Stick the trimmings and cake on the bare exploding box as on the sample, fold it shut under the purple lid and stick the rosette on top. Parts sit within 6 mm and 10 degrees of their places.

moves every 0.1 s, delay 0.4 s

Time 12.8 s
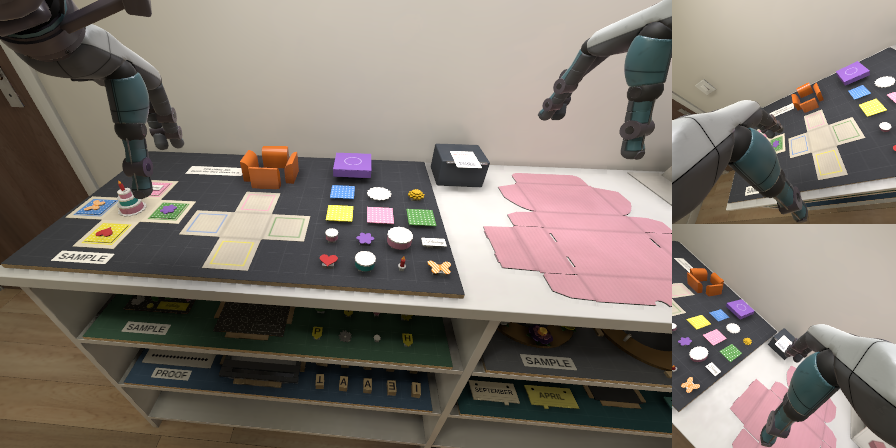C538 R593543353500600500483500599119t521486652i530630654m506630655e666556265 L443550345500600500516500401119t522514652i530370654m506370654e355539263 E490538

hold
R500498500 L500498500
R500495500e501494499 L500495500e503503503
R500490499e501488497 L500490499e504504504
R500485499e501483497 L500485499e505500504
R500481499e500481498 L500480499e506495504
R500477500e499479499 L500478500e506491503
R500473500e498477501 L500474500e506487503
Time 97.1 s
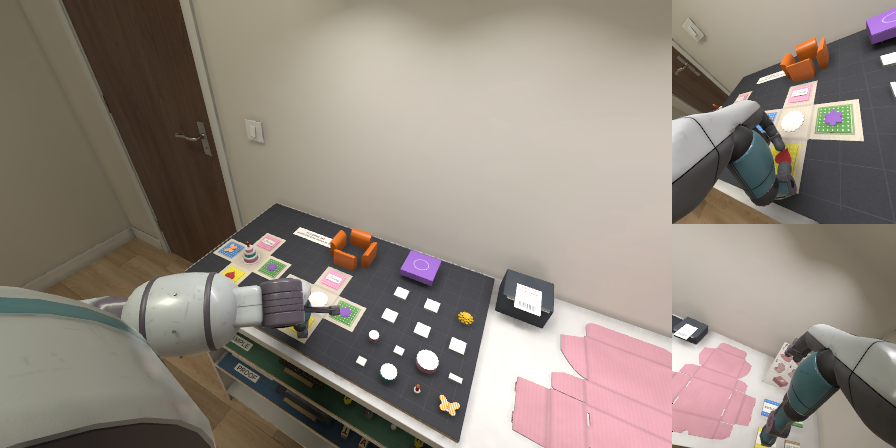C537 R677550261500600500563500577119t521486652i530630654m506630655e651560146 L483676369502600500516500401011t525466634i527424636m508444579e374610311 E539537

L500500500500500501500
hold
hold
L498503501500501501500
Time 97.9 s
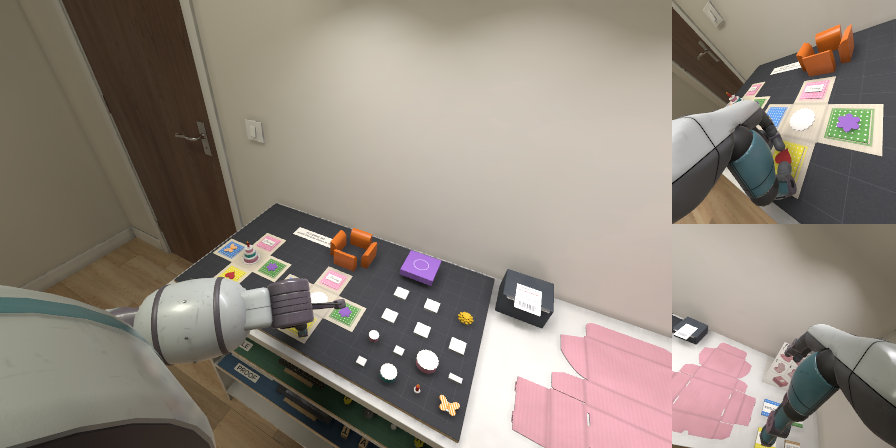C537 R677551261500600500563500577119t521486652i530630654m506630655e651560146 L481677370501600500526500403011t525466634i527424636m508444579e376614310 E539537

L500503500
hold
hold
hold
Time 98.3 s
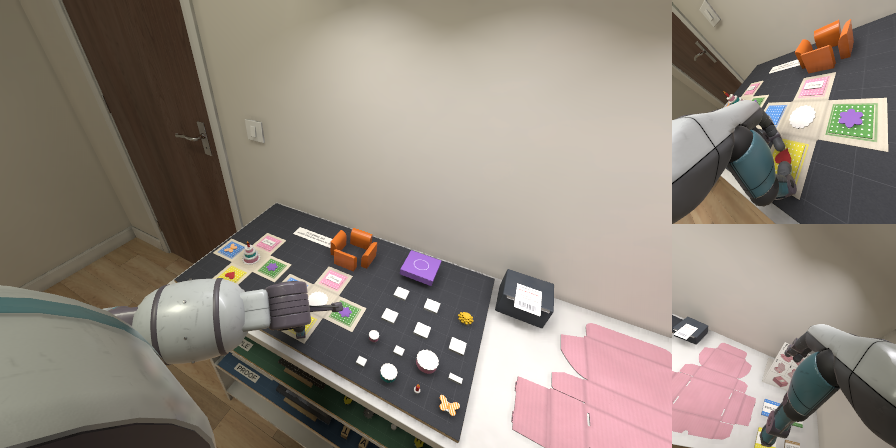C537 R677551261500600500563500577119t521486652i530630654m506630655e651560146 L480680371500600500524500403012t525466634i527424636m508444579e376613310 E539537

Lt499499499i500503499
L500500500t500499500i500501500
Lt500501500i500499500
hold
Lt500502500i500498500
L500498500t500503500i499494500m500501505
L501496498t500504499i499493499m500500507
L501495496t500502499m500500507
L502497491t500499499m500500507
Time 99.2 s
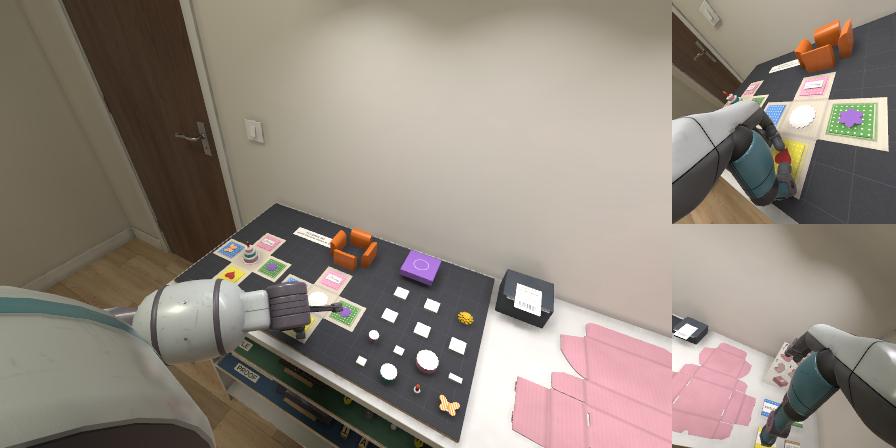C537 R677551261500600500563500577119t521486652i530630654m506630655e651560146 L480680371500600500524500403013t524467634i526423636m508444579e375613310 E539537

L503500488m500501506
L503504490m500501505
L501506495
L500505498
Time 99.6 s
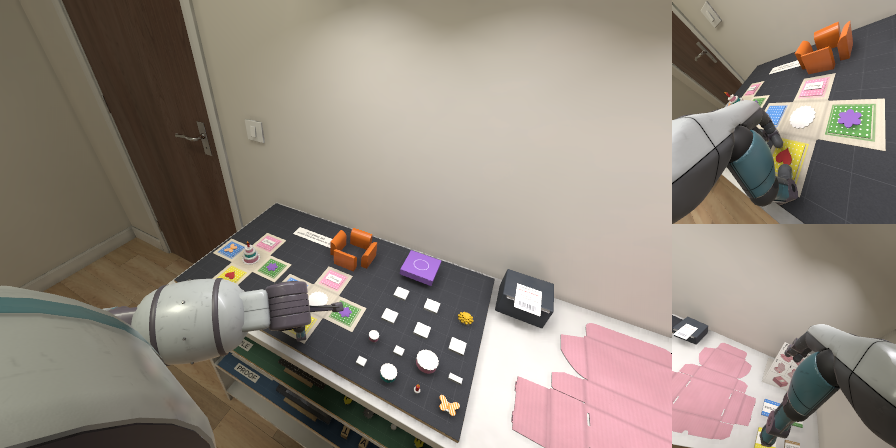C537 R677551261500600500563500577119t521486652i530630654m506630655e651560146 L480678369500600500524500403020t524470633i526416635m508445586e375613310 E539537

hold
hold
L500499500t500502501i500497501
L501495499499501500500t500502500
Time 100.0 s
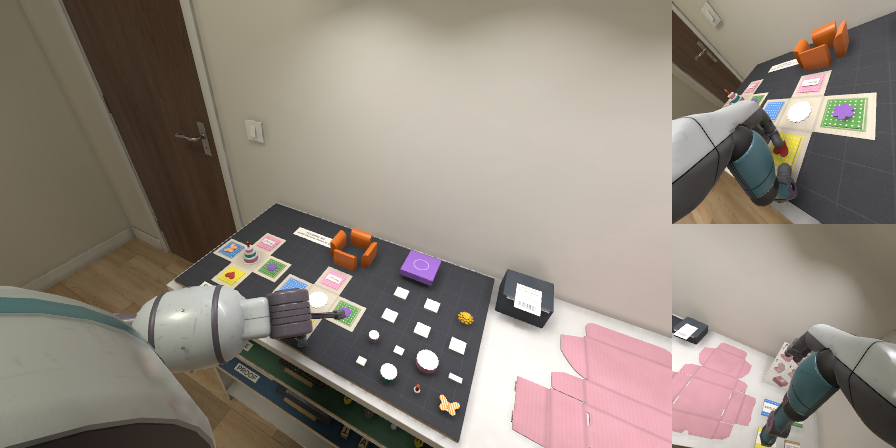C537 R677551261500600500563500577119t521486652i530630654m506630655e651560146 L481680366500600501524501403017t524469633i526416635m508446592e376614309 E539537

L507489496500502500500i499497501
L515484492500504500500i500499500e506500507
L526484485500507500500i500500499e513508508
L536487480500510500500e520516508
L543491475499511500500i500501500e526524506
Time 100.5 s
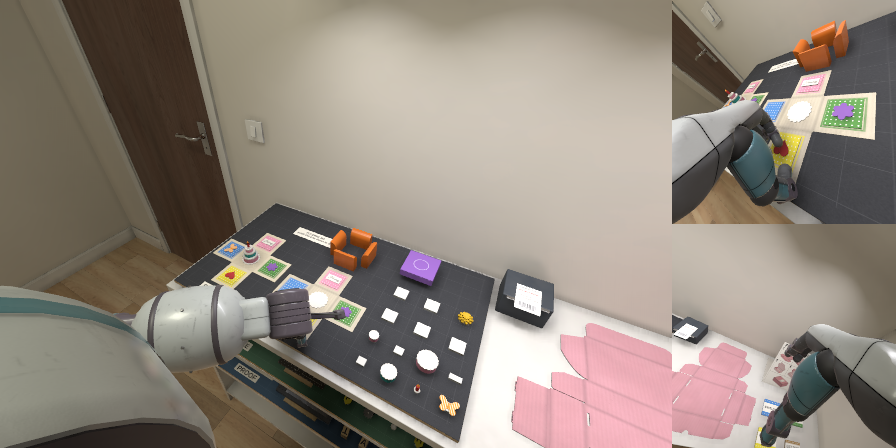C537 R677551261500600500563500577119t521486652i530630654m506630655e651560146 L481679366500600500523500403020t524470633i526414635m508446592e375614309 E539537

L546491475499512500500e531525506
L547494474500512500500e533525505
L547497473500512500500e534525504
L547498473500513499500e535525503
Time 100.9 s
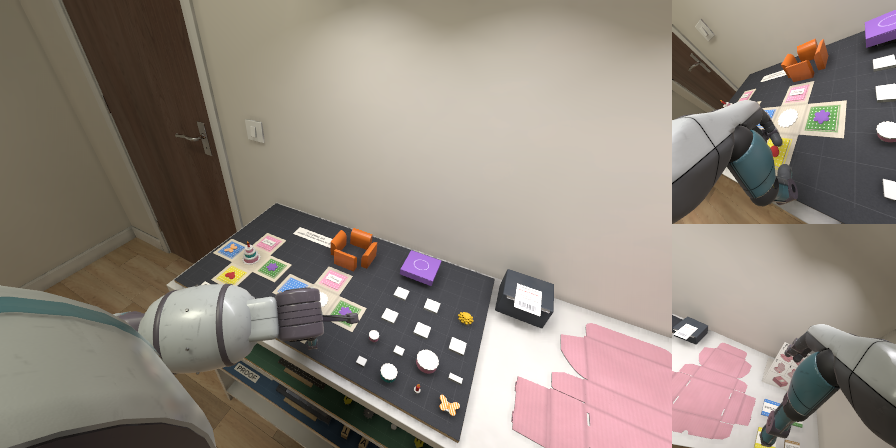C537 R677551261500600500563500577119t521486652i530630654m506630655e652560146 L491673360500600501514501401021t524471633i525413635m508446592e380617312 E539537

L547499473499513499500e536524503
L547500473499512500500e538523502
L547499474500512500500e539520502
L547502473500513499500e538518501
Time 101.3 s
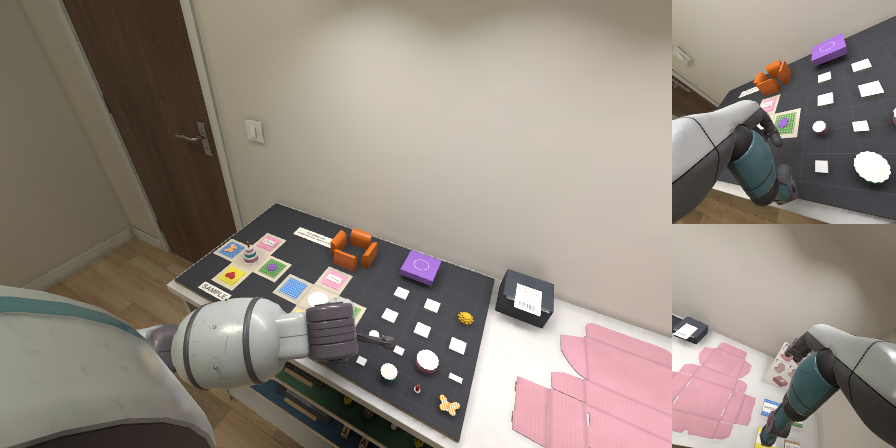C537 R677551262500600500563500577119t521486652i530630654m506630655e651560146 L511670349499600501497501400021t524471633i525414635m508446592e395628314 E539537

L547504472499513499500e538517500
L547503474499513499500e539516499
L546504474499512499500e539514499
L543509475499511500500e536512498
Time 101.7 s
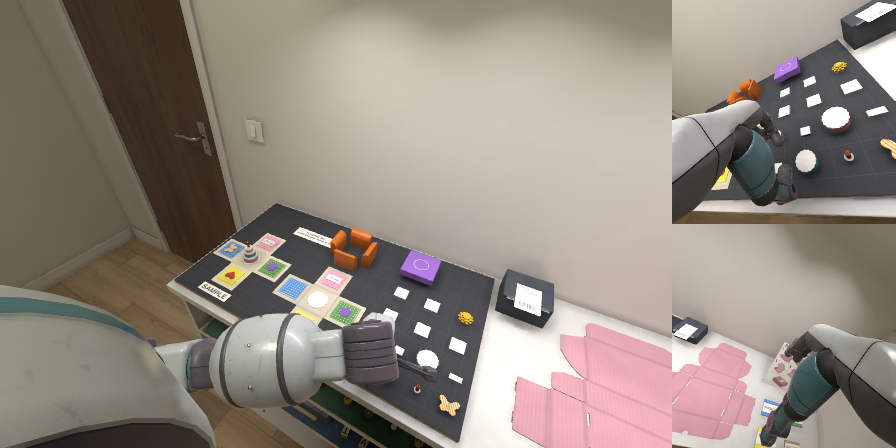C537 R677550261500600500563500577119t521486652i530630654m506630655e651560146 L531669338499600501479501402020t524471633i525414635m508446592e411638315 E539537

L539509478500511500500
L530511483500508499500
L519513488499505499500
L509512495499503499500
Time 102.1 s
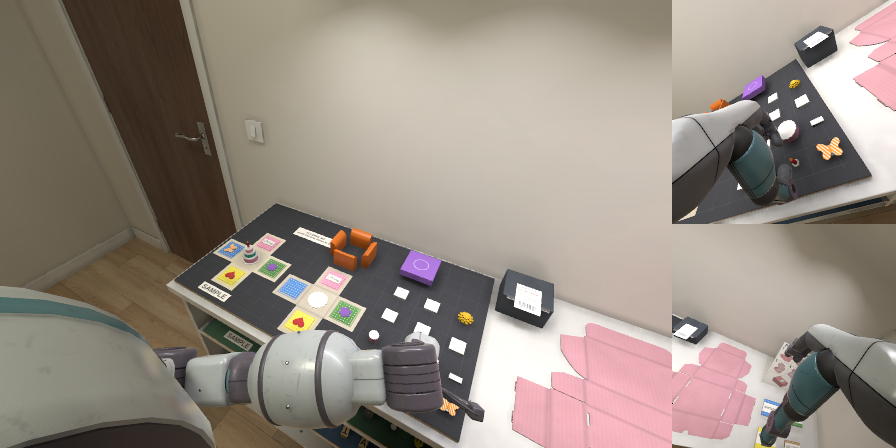C537 R677551261500600500563500577119t521486652i530630654m506630655e651560146 L550671326500600500461500408020t524471633i525414635m508446592e427645315 E539537

L503511499
L499508500
L499505500
hold
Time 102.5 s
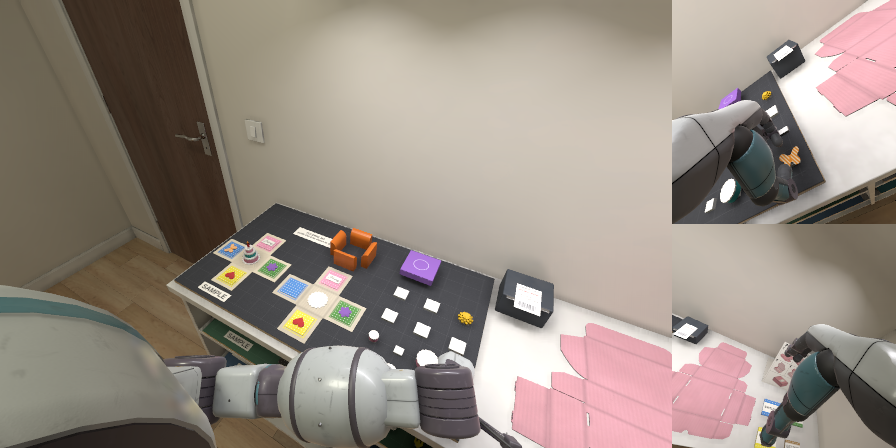C537 R677551262500600500563500577119t521486652i530630654m506630655e651560146 L563675318499600500450500413020t524471633i525414635m508446592e438649313 E539537

L500502500
hold
hold
L499499500t500499500i500502500
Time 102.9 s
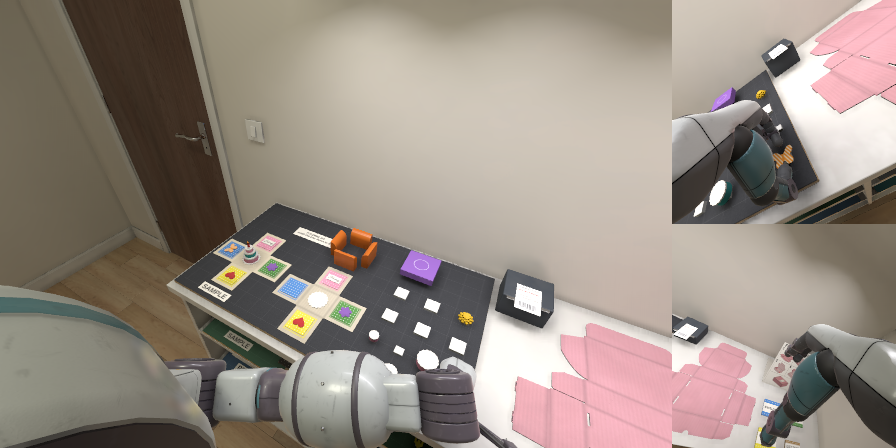C537 R677551261500600500563500577119t521486652i530630654m506630655e651560146 L564679318500600500449500414020t524471633i525414635m508446592e438649312 E539537

L499498499t500495500i501505500
hold
Li501505500
Lt500498500i500505500
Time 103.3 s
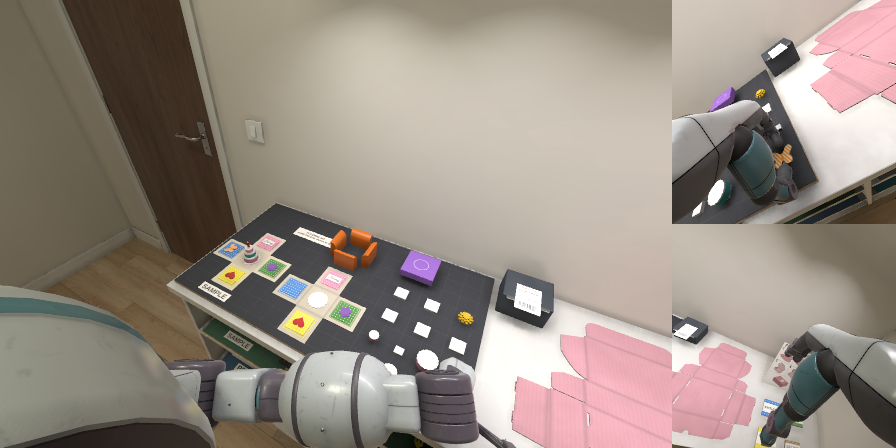C537 R677551261500600500563500577119t521486652i530630654m506630655e651560146 L564679318500600500449500414020t524471633i525414635m508446592e437649312 E539537

Li500505500
Li500500499
Li500502499
Lt500498499i500504498m500500497
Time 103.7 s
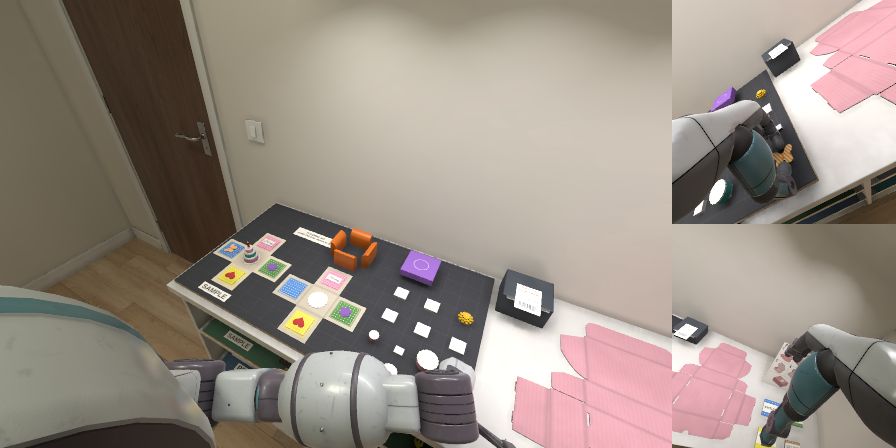C537 R677551261500600500563500577119t521486652i530630654m506630655e651560146 L564678318500600500449500414013t524466633i526419635m508446592e437649312 E539537

L500500500501500499500t500498499i501505498m500501496
Lt500496499i501507498m500500496
L500499500500500500500m500500496
L500498500m500500496
L500496500m500500496
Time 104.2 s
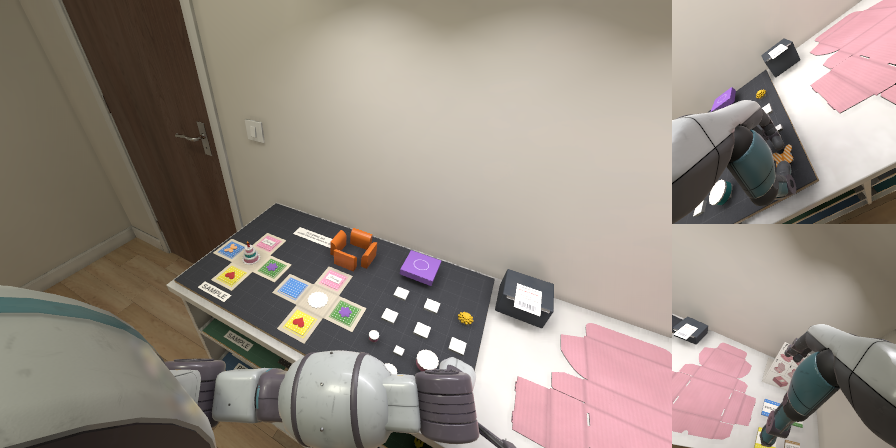C537 R677551261500600500563500577119t521486652i530630654m506630655e651560146 L564678318500600500449500414012t524465633i526420635m508446591e437649312 E539537

L499492501m500500496
L497488503500499500500e501497506
L490483508500495500500i501505498m500500496e498495507
L483479515500491500500
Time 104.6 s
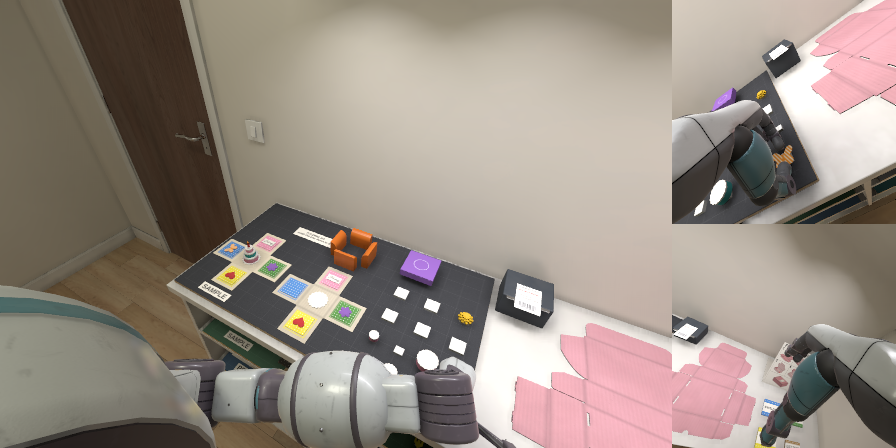C537 R677551261500600500563500577119t521486652i530630654m506630655e651560146 L564678318500600500449500414012t524466634i526421636m509446585e437649312 E539537

L474478524500487500500
L466481531500483500500m500498499
L461485534500481500500e480493504
L461488535500481501500e480492504
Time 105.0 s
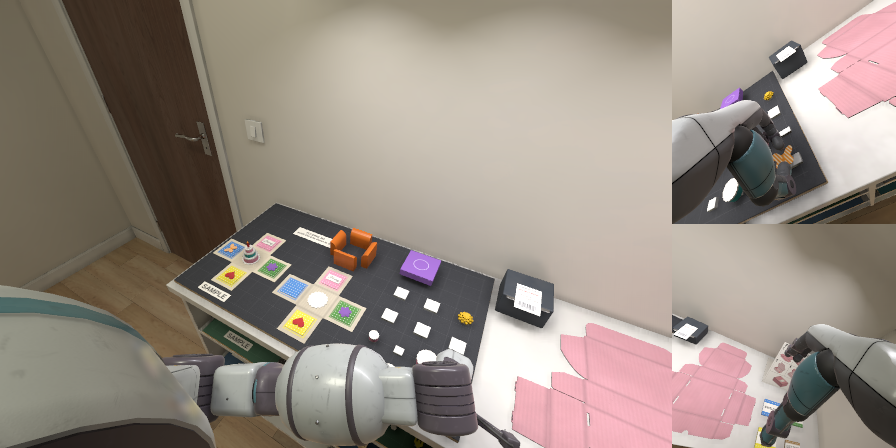C537 R677551261500600500563500577119t521486652i530630654m506630655e651560146 L560671321501600500455501411012t524466634i526421636m509446580e436647314 E539537

L461491535500481501500e481493502
L462492535501481501500e481493500
L461495535501481501500e482494500
L462496535501481501500e483494500
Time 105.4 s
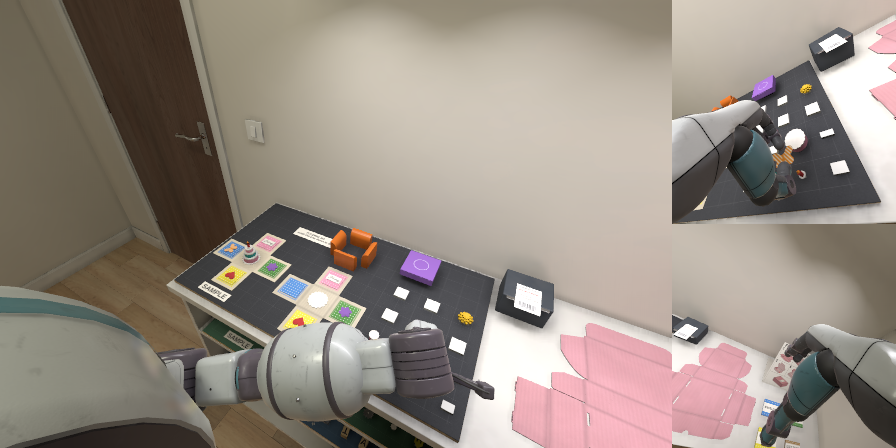C537 R677551261500600500563500577119t521486652i530630654m506630655e651560146 L547665333501600500476500403013t524466634i526421636m509444579e430645315 E539537

L461498535500481501500e484495499
L462498535500481501500e485494499
L461500535500480501500e486495498
L461501535501480501500e487495498
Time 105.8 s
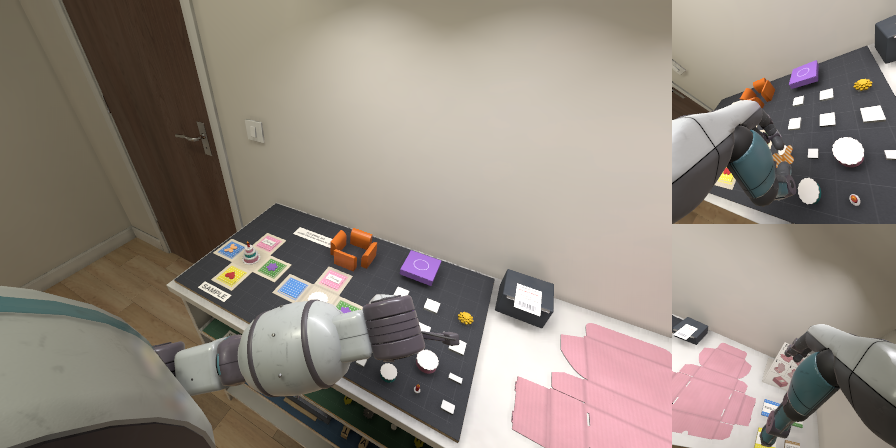C537 R677550261500600500563500577119t521486652i530630654m506630655e651560146 L531662348501600500503500400013t524466634i526421636m509444579e421642315 E539537

L461502535501481501500e489496498
L462503535501481501500e488493502
L462505535500481501500e480477518
L462506535500481501500e475466526
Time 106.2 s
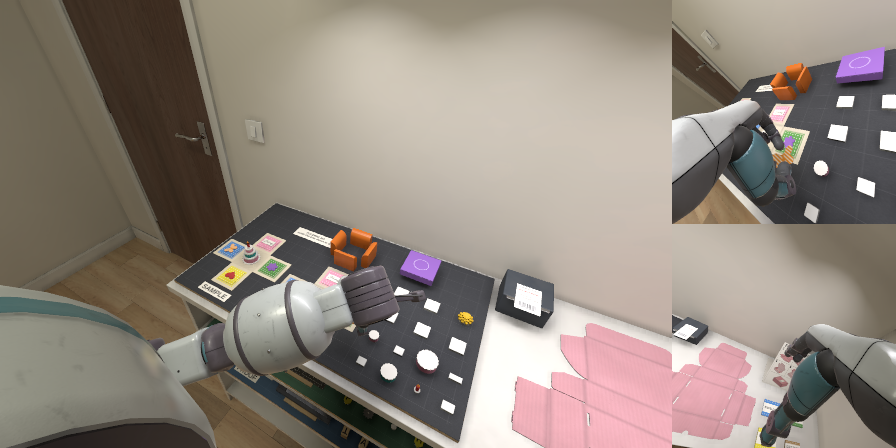C537 R677551261500600500563500577119t521486652i530630654m506630655e651560146 L515661362501600500531499405013t524466634i526421636m509444579e415640314 E539537

L461507536501481500500e479470521
L462509535500481500500e484478513
L462512534500481500500e489484509
L463513534501481500500e494491504
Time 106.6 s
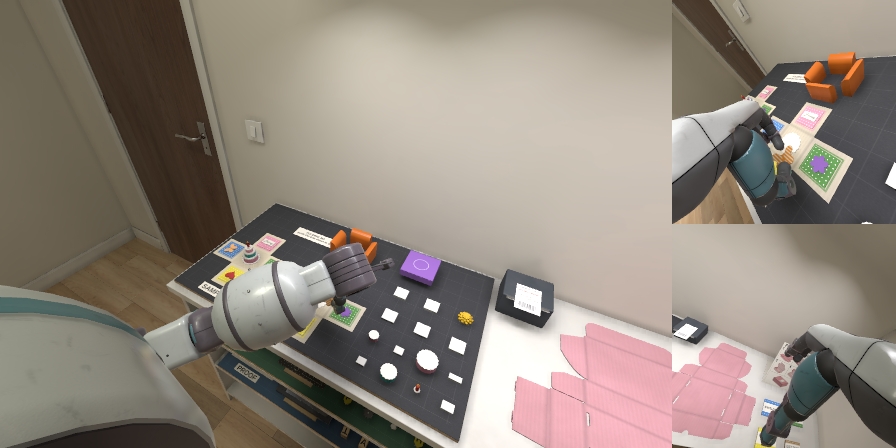C537 R677551261500600500563500577119t521486652i530630654m506630655e651560146 L499663377501600500555500417013t524466634i526421636m509444579e408636316 E539537

L468519528500484501500
L475521522500488501500
L485520514501493501500
L493516507501497500500
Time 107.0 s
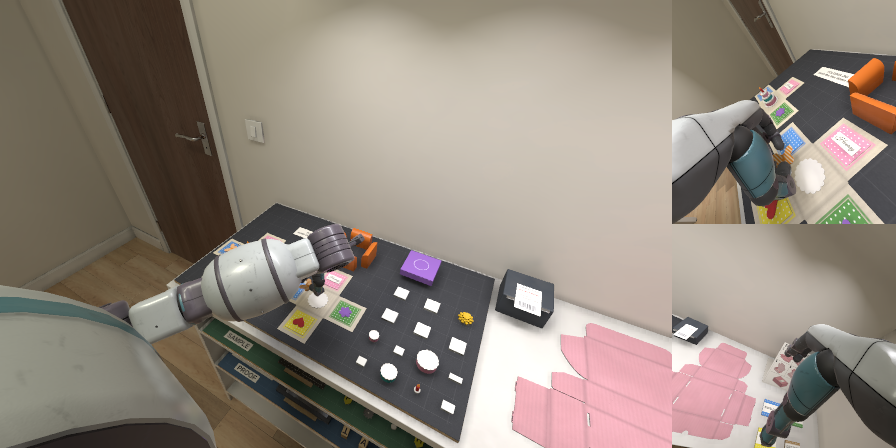C537 R677551262500600500563500577119t521486652i530630654m506630655e651560146 L481668394501600500579499438013t524466634i526421636m509444579e400625323 E539537

L498509502501499500500t501495497
hold
hold
hold
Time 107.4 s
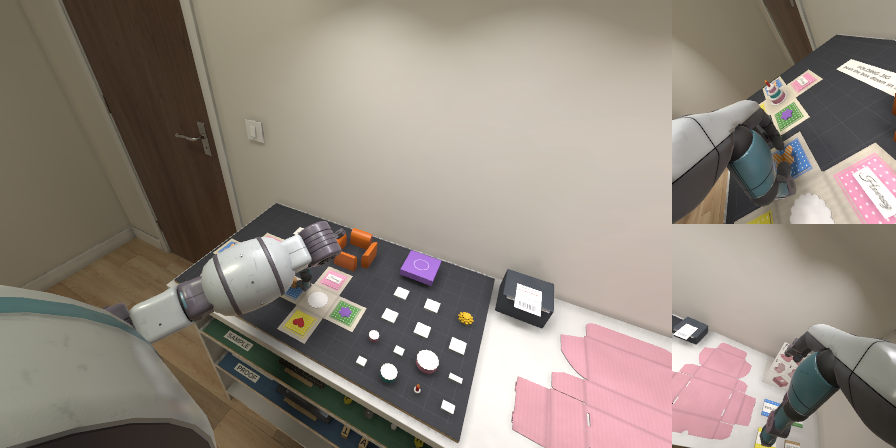C537 R677551261500600500563500577119t521486652i530630654m506630655e651560146 L474676400501600500585500448013t524466634i526421636m509444579e401626322 E539537

L499504500
L498508499
L499508499499500500500
L500505500
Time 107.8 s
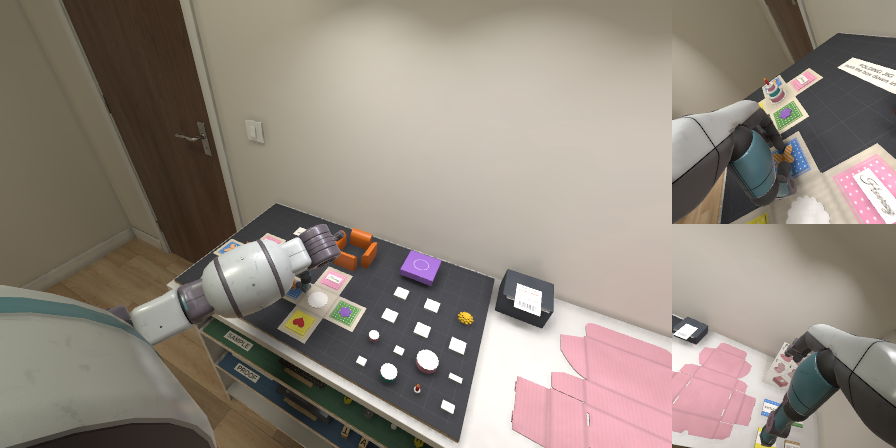C537 R677551262500600500563500577119t521486652i530630654m506630655e651560146 L473677401501600501586500448013t525466633i526421636m509444579e401627322 E539537

L500503501
L499504500
hold
hold
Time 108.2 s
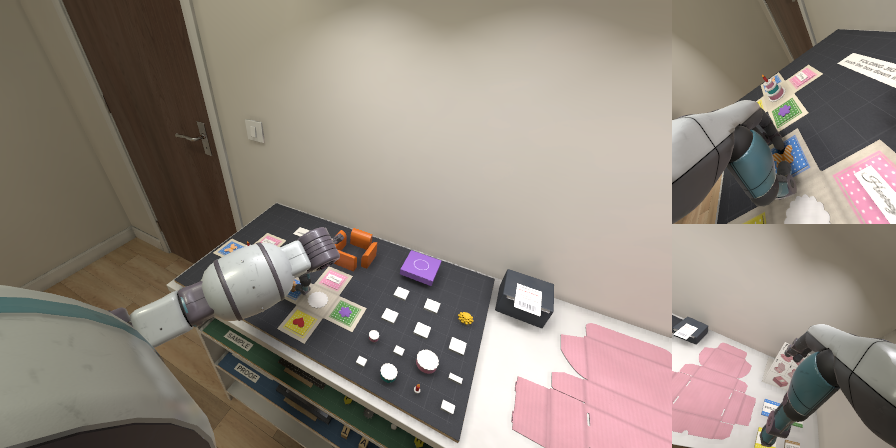C537 R677551262500600500563500577119t521486652i530630654m506630655e651560146 L473680400501600500586499448013t525466633i526421636m509444579e401628321 E539537

L500501500t500498499i500503499
L500500500t499500500i500501500
L500499500t500501500i500499500
hold
Lt500502500i500498500
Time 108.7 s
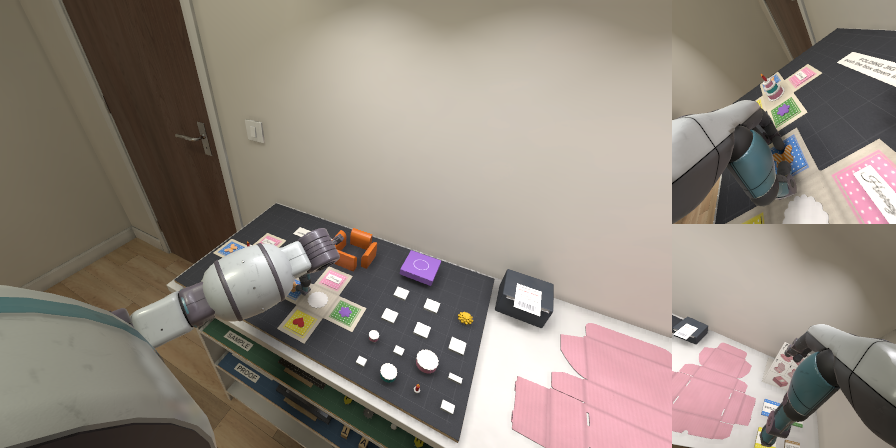C537 R677551262500600500563500577119t521486652i530630654m506630655e651560146 L473680401501600500586499448013t525465633i526420636m509444579e401628321 E539537

L500499500t500504500i499495500m500501506
L501497499m500502509
L503495498t500501500m500502509
L508496495i500499499m500500507
L512499493m500499505e506502502
L510504494
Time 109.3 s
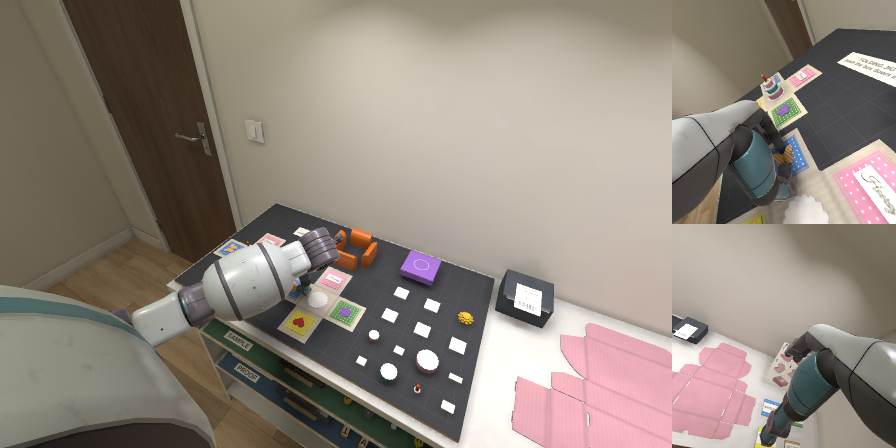C537 R677551262500600500563500577119t521486652i530630654m506630655e651560146 L473680400501600500586499448018t525469633i526417636m509445583e401628321 E539537

L505507498
L501506499
hold
hold
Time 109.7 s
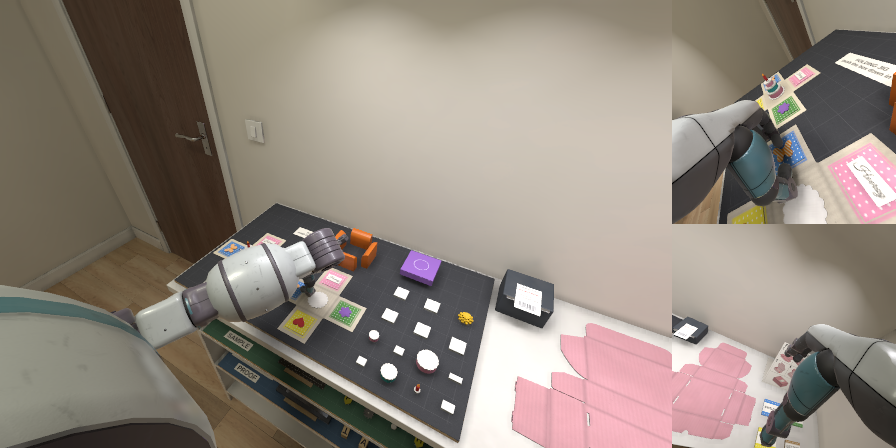C537 R677551262500600500563500577119t521486652i530630654m506630655e651560146 L477679398501600500586499448019t525469633i525415635m509446592e403629321 E539537

Li500499502
hold
L501499500
L501496500i499499502
L500491500
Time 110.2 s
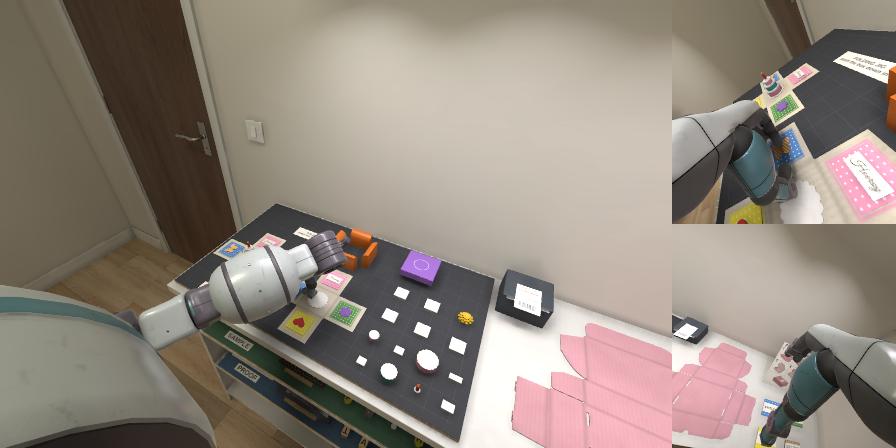C537 R677551262500600500563500577119t521486652i530630654m506630655e651560146 L477680398500600500586500448019t525469633i526415634m509445592e404629321 E539537

L500484500
L500477500i500500499e491479516
L500474500e484462528
L499481501e487468522
L499493500e495486509
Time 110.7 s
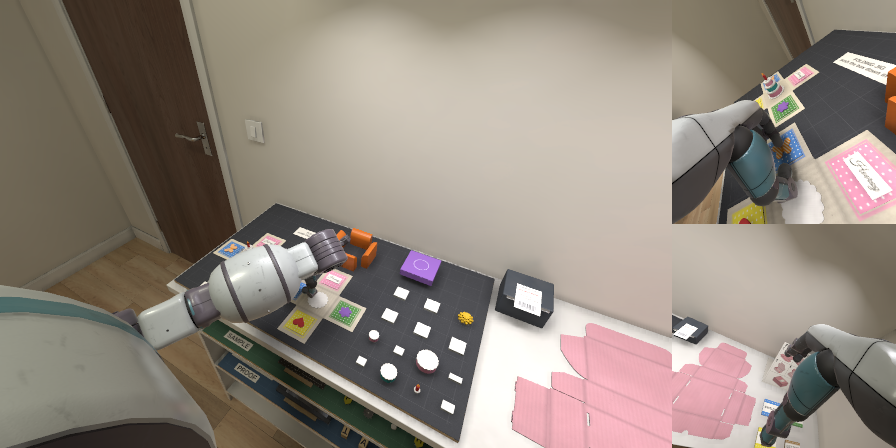C537 R677551262500600500563500577119t521486652i530630654m506630655e651560146 L477678398500600500586500448019t525469633i525414636m509445592e404629321 E539537

hold
hold
hold
Lt500503504i499496506
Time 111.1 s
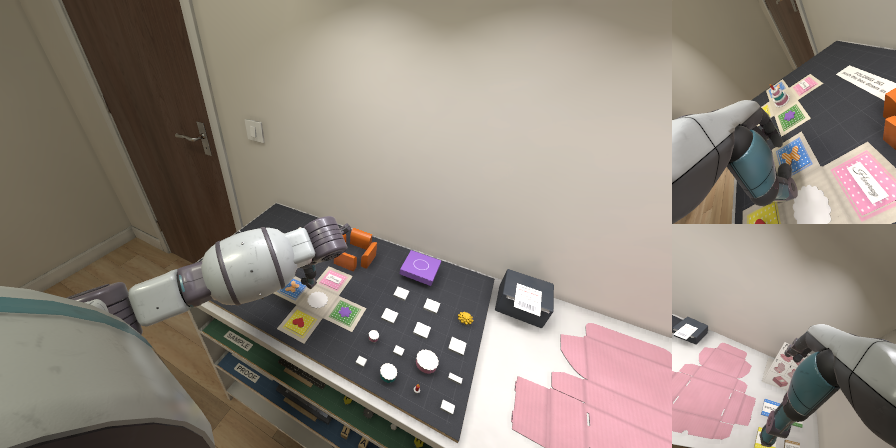C537 R677550261500600500563500577119t521486652i530630654m506630655e651560146 L477669398500600501586500448019t525469633i525414635m509445592e399618329 E539537

Lt500514515i497482516
Lt501526519i497467517
Lt498535514i498468510
Lt499528504i500477501
Lt497516499
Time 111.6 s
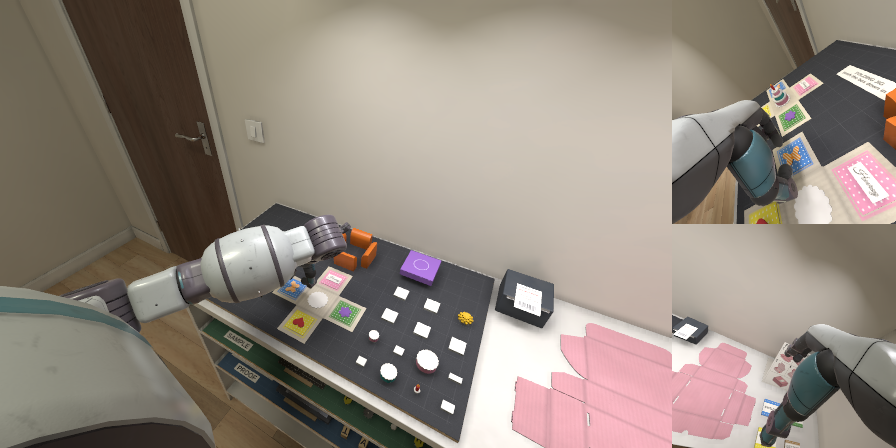C537 R677551261500600500563500577119t521486652i530630654m506630655e651560146 L477669398500600500586499448023t525471636i524411640m509445592e399617329 E539537

Lt498508498
hold
hold
L507497496500504500500t500494501i500502500
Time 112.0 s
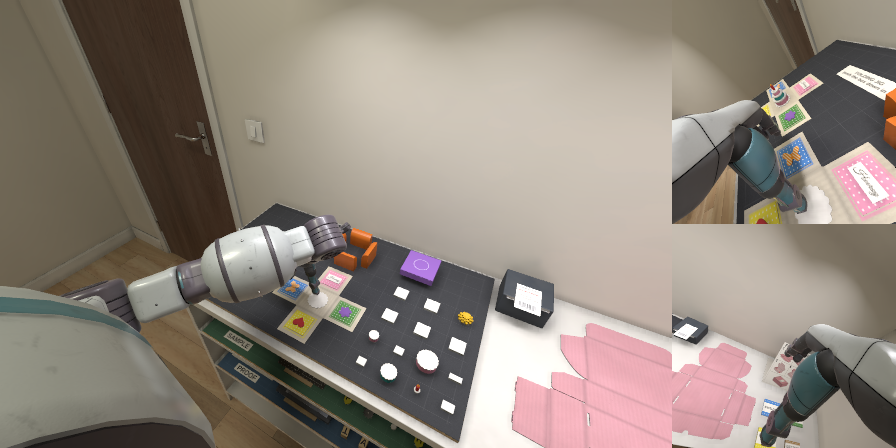C537 R677551261500600500563500577119t521486652i530630654m506630655e651560146 L477669398501600500586499448081t523510653i522371653m509445592e399617329 E539537

L515495490500508500500t500490501i500505501
L523494484500512500500t500488501i500507501
L528496480500515500500t499489500i499506500
L532497478500518500500t499490500i499505499
L533498478500518500500t500494500i500504498e505499504
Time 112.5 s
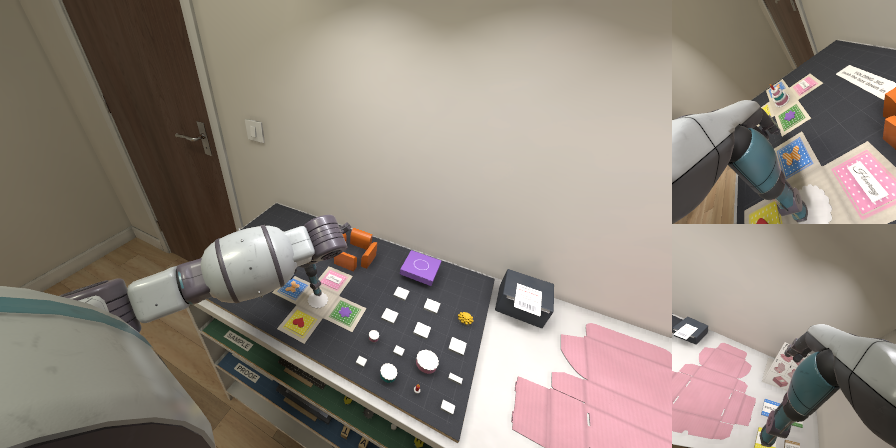C537 R677551261500600500563500577119t521486652i530630654m506630655e651560146 L478668397501600500585499447083t522512652i522372653m509445592e399617329 E539537

L533499477500518500500t500494500
L533499477500518500500t500495500i500504499
L534499476499519499500i500504500
L534498477499519499500i500505500
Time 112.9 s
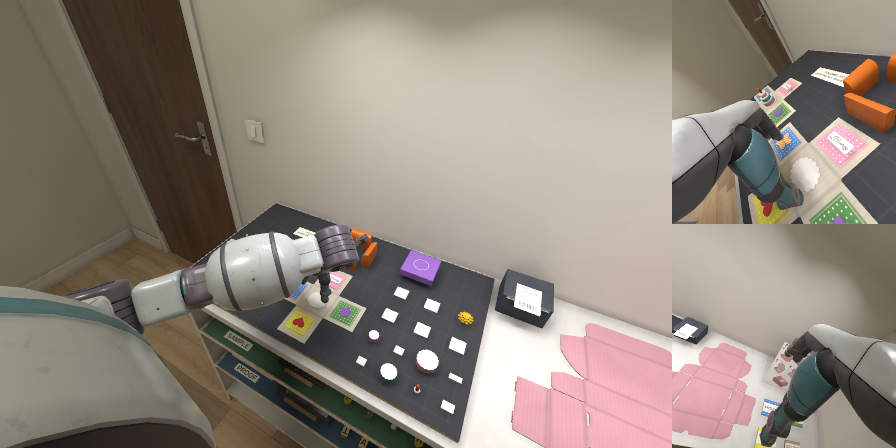C537 R677551261500600500563500577119t521486652i530630654m506630655e651560146 L489666390500600500572500430061t521497653i521385657m509445592e401618330 E539537

L534499477500519499500t500498500i500502500e509503504
L534500477500518499500t500491500i500508500m500500498e510503505
L533500477500518499500t500499500i500502500m500500501e511503504
L533500477499518500500t500502500e512504503
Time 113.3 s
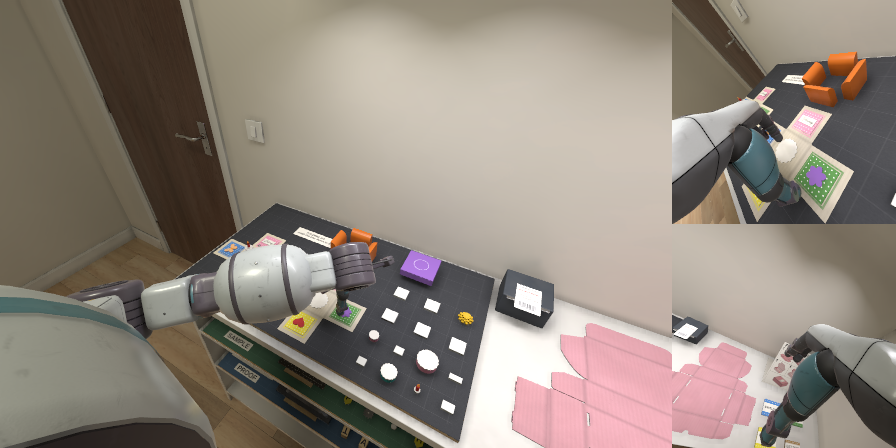C537 R677551262500600500563500577119t521486652i530630654m506630655e651560146 L503666380500600500551500414052t521491653i522391655m509445592e404619332 E539537

L534500476499519500500m500500501e513505502
L534500477500519499500e514505502
L533500477500518499500e514505503
L533501476499518499500e515505503
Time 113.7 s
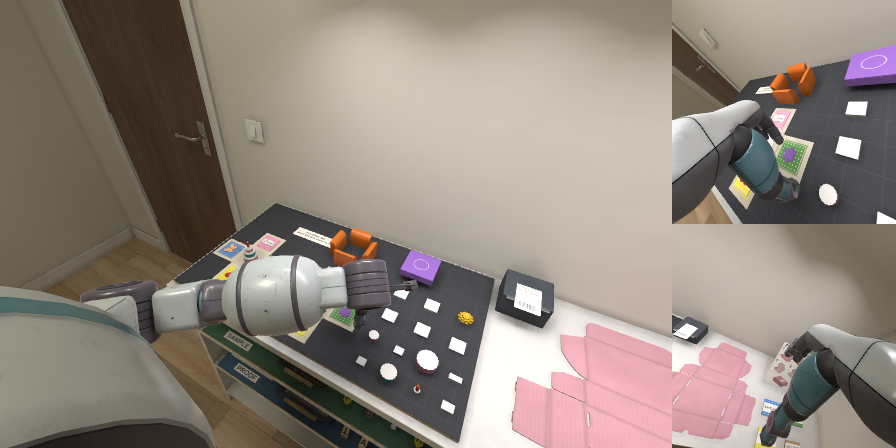C537 R677550261500600500563500577119t521486652i530630654m506630655e651560146 L517665370500600501526501403044t521485653i522397655m509445592e409620333 E539537

L534501477499519499500e516505503
L534501477500519499500e516505503
L534502477500518499500e517505503
L533502477499518500500
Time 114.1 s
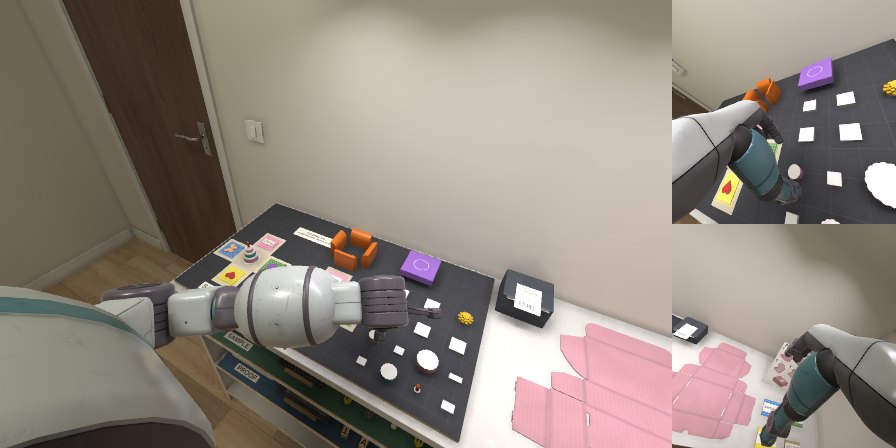C537 R677551262500600500563500577119t521486652i530630654m506630655e651560146 L531665360500600501499501400049t521489653i522395655m508445593e415623335 E539537

L530502480499517500500
L526503482499514499500
L519504487500511499500
L513503491500508499500
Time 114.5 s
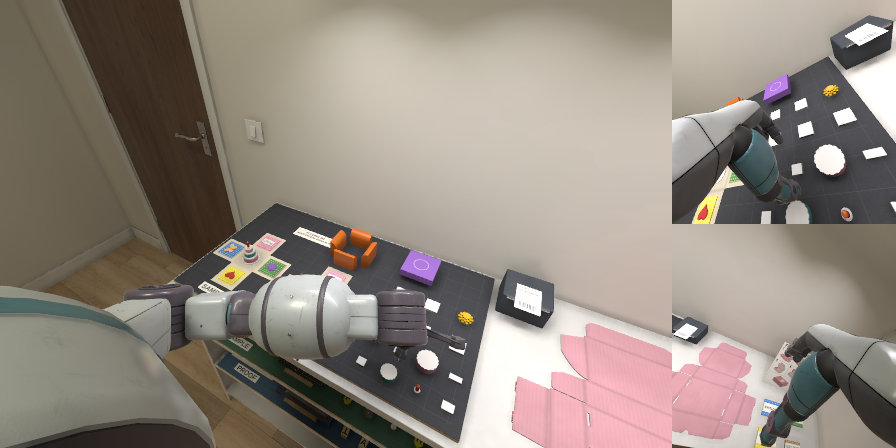C537 R677550261500600500563500577119t521486652i530630654m506630655e651560146 L546666349500600501472501404049t521489653i522395655m508445593e423625336 E539537

L506502495
L502501498
hold
hold
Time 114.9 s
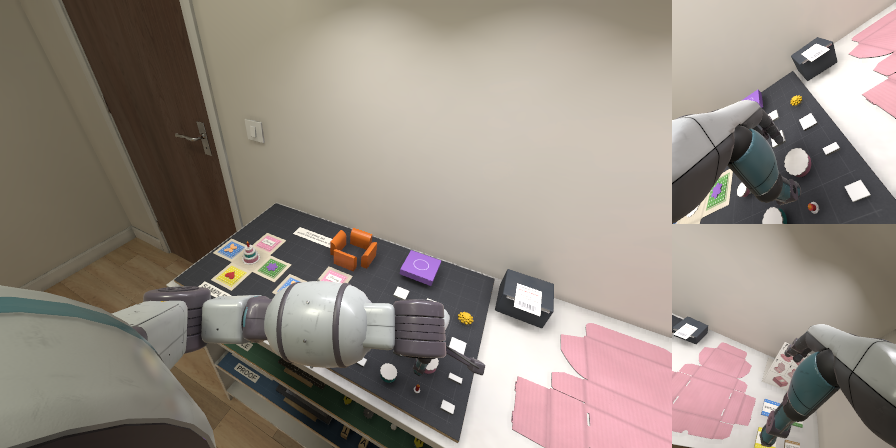C537 R677551261500600500563500577119t521486652i530630654m506630655e651560146 L557667342500600500452500412049t521489653i522395655m508445593e429627336 E539537

L500505501t500496500i500503500
L500510501t500494500i500505500
L501512501e498500499
L501510501t500495500i499505500
L501507501t500496500i499505500
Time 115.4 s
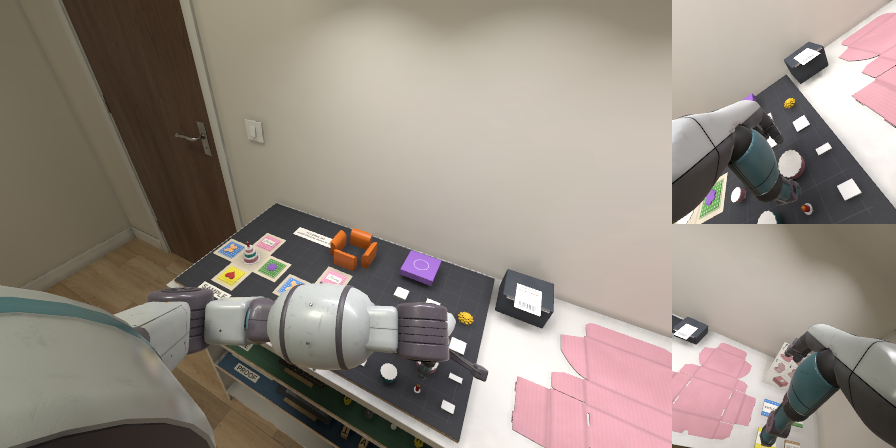C537 R677551261500600500563500577119t521486652i530630654m506630655e651560146 L559667341500600500449500414049t521489653i522395655m508445593e430628336 E539537

L500507499t500496500i500505500
L500503500t500496500i501505500
Lt500496500i501505500
Lt500496500i500505500
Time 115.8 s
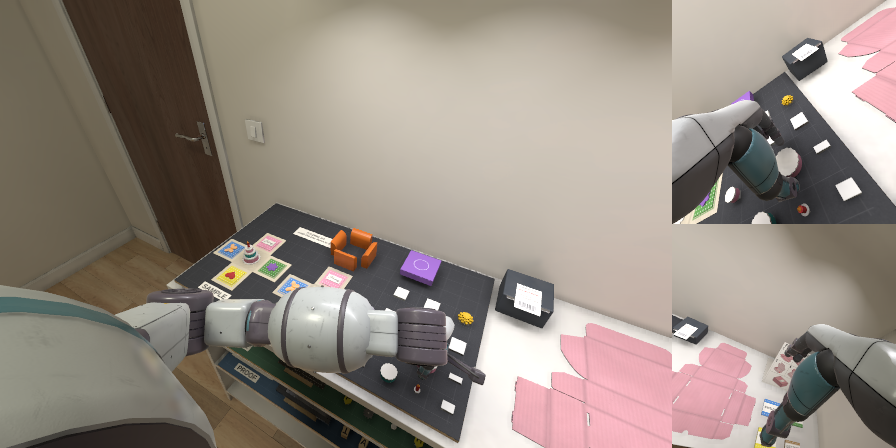C537 R677551262500600500563500577119t521486652i530630654m506630655e651560146 L559671341500600500449500414040t521483653i521401655m508445593e430628336 E539537

Lt500496500i500505500
Lt500496500i500505500
Lt500501500i500501500
Lt501497499i501505499m500500499
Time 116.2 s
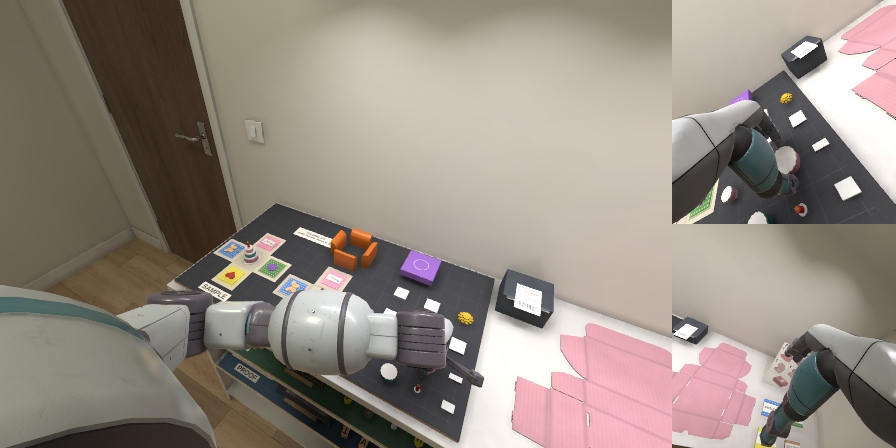C537 R677551262500600500563500577119t521486652i530630654m506630655e651560146 L559673341500600500449500414032t521478653i522407655m509445593e430628335 E539537

Lt501492498i501509498m500501496
Lt501488498i501512498
L500499500m500500496
L500498500t501489499m500500496
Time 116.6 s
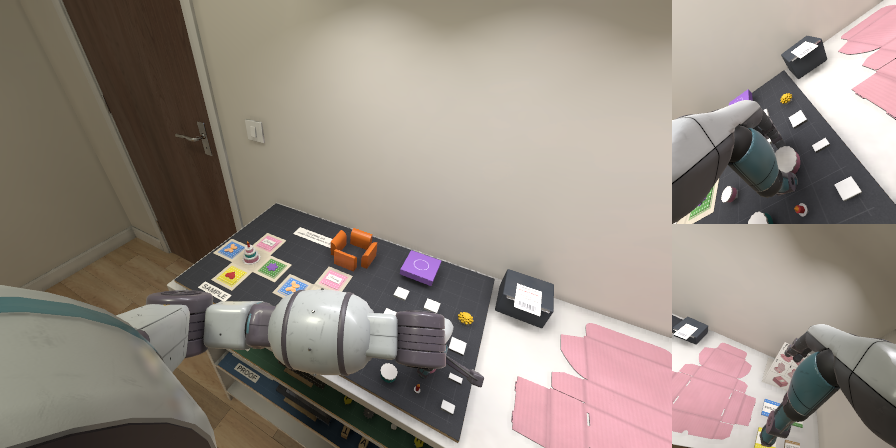C537 R677551262500600500563500577119t521486652i530630654m506630655e651560146 L559673341500600500449500414029t521477653i522410655m509445593e430628335 E539537

L500496500m500500496
L498493502m500500496
L494491504i502511498m500500496
L486490510
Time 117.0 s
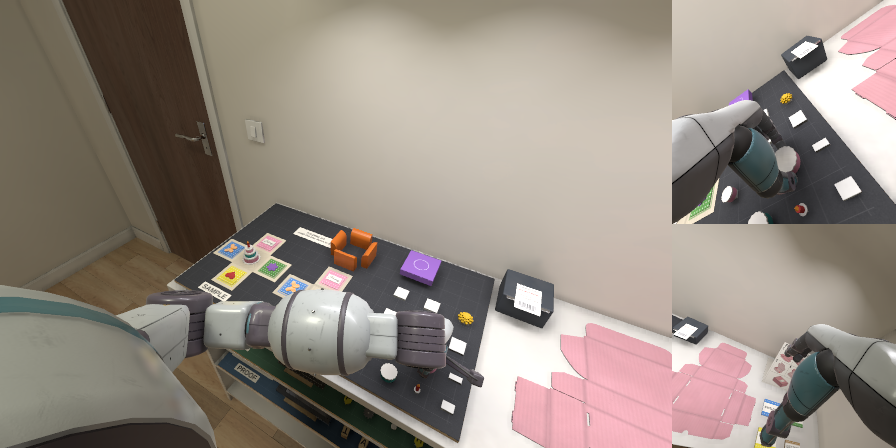C537 R677551262500600500563500577119t521486652i530630654m506630655e651560146 L559673341500600500449500414026t521475653i522412655m509446588e430628335 E539537

L478489516499500500500m500500496
L469490523e465475508
L462492528e458469508
L458494530i501511498m500498499e454467505
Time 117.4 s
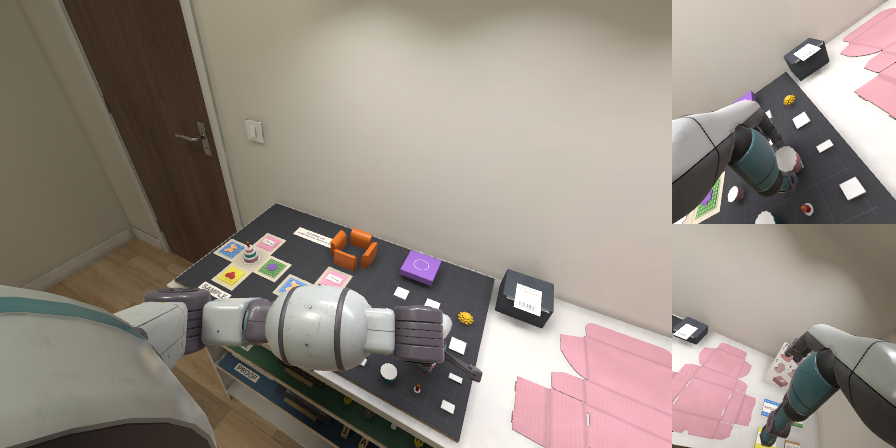C537 R677551262500600500563500577119t521486652i530630654m506630655e651560146 L557670342500600500449500414025t521475653i522412655m509446583e429627336 E539537

L458496530e455466502
L459497530e457464501
L459498530500500500500
L459501530
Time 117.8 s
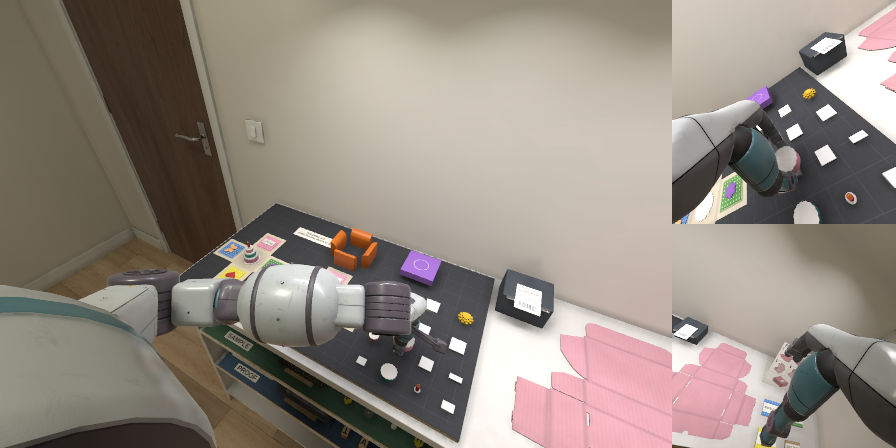C537 R677551262500600500563500577119t521486652i530630654m506630655e651560146 L544666353500600500449500414026t521475653i523412655m509446579e416618339 E539537

L459500531
L458502530
L458503530
L459504531
